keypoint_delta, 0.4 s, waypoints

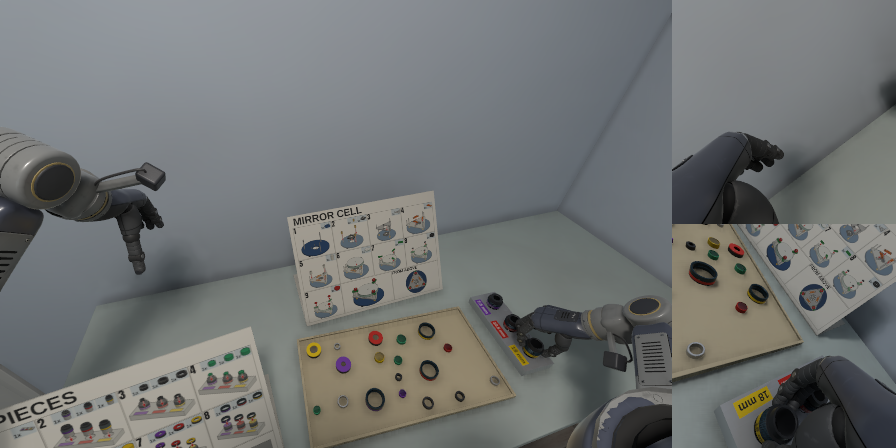R 473 666 363, 0 100 0, -72 0 69, 30, tips 16 23 124, 24 68 125, 7 68 125, -10 43 56, -22 42 51. L -332 352 383, 0 100 0, 24 0 -97, 96, tips 15 12 123, 21 -106 124, 4 -106 125, -13 -107 122, -28 -104 102. Base. Camera 717, 0 63 78, 100 0 0

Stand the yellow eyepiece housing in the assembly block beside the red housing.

R500503500506499494492500507t500495500i500506500m500506500r500500501l501499501 L501500501 B500500500
